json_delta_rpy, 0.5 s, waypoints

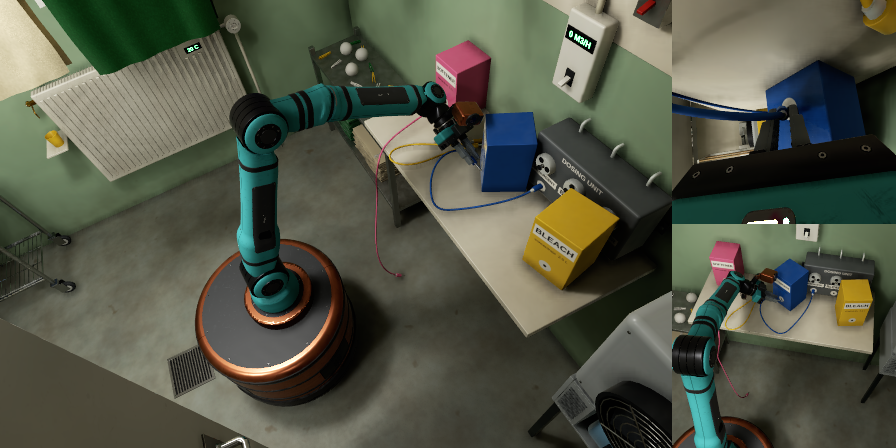R 799 89 864, 39 -73 -56, 86 51 -6, 15. Base. Camera 435 -786 1888, -6 59 -80, 97 -15 -19

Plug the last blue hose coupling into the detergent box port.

{"arm": {"position": {"x": 1.7, "y": -2.3, "z": 0.0}, "rotation": {"roll": 3.1, "pitch": -1.7, "yaw": 1.5}, "grip": 0.00}}
